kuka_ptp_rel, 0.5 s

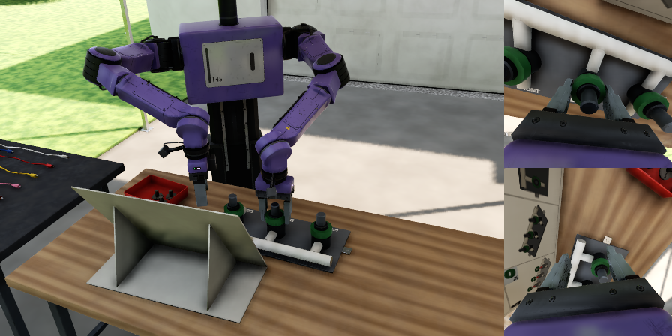R joints 104 33 62 90 -54 -83 -10, 539 -149 131, 0 0 -100, -100 7 0, 67. L joints 88 8 68 58 -55 -83 -133, 592 43 63, 0 0 -100, -43 -90 0, 57. Torso joints 833. Base. Camera 1610 -125 799, -87 9 -49, 14 99 -6

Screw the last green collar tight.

R: PTP_REL {A1 0.04, A2 0.14, A3 -0.06, A4 0.33, A5 -0.21, A6 0.15, A7 0.15}
L: PTP_REL {A1 -1.30, A2 0.68, A3 2.61, A4 0.64, A5 -2.29, A6 -1.56, A7 -10.98}
L: GRIP(71.7)
SET_torso({t1 1.0})
